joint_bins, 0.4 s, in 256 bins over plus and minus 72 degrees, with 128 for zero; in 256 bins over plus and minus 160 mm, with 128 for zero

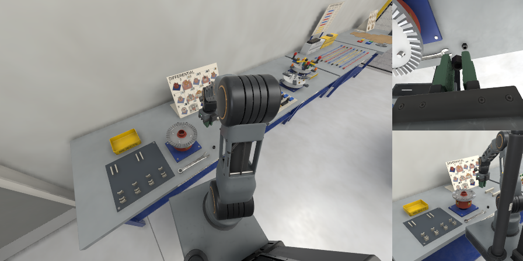R joints 17 14 115 0 50 -26, 441 -116 1027, 2 -1 -100, 16 -99 1, 16. Torso joints 541. Base. Camera 10 137 1564, 58 -25 -77, -39 -92 0

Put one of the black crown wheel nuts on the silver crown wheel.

101 131 123 128 130 99 0 128 128 128 128
